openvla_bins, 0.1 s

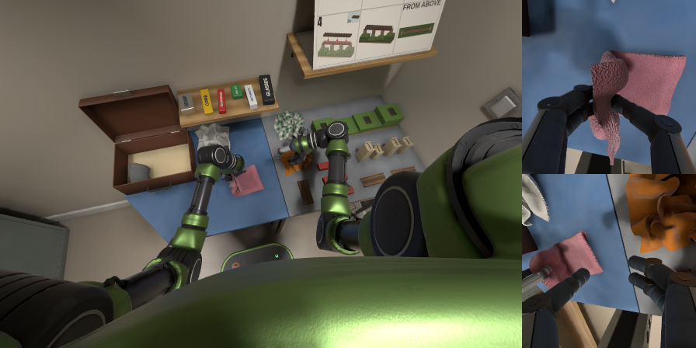R 106 -65 906, -45 38 81, 90 17 41, 47, tips 0 -33 146, 12 32 147, -12 32 147. L -120 7 928, -12 37 92, 95 -23 21, 4, tips 0 9 141, 12 -12 145, -12 -13 145. Base. Camera 939, 0 -41 -91

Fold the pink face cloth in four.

131 126 127 128 127 131 96 128 128 128 128 128 128 128 128 128 136 127 132 126 126 127 0 128 128 128 128 128 128 128 128 128 128 128 128
